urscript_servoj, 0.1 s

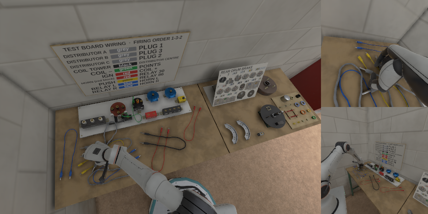R joints -50 50 83 62 21 -74, 468 640 24, -14 14 -98, 46 88 6, 13, tips 24 43 154, 25 92 157, 9 61 106, -14 57 94, -30 55 85. Torso joints 539. Base. Camera 360 365 989, 43 -14 -89, -9 -99 11
servoj([-0.8692, 0.8811, 1.4539, 1.0772, 0.3725, -1.2996])
rq_move(231)
set_thumb([0.024, 0.043, 0.154])
set_index([0.025, 0.092, 0.157])
set_middle([0.009, 0.061, 0.106])
set_ring([-0.014, 0.057, 0.094])
set_little([-0.030, 0.055, 0.085])
set_torso([0.539])
set_base([0.000, 0.000, 0.0000])

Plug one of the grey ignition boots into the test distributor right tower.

servoj([-0.8767, 0.8903, 1.4404, 1.0066, 0.3735, -1.2245])
set_index([0.025, 0.092, 0.156])
set_middle([0.009, 0.062, 0.106])
set_little([-0.029, 0.055, 0.085])
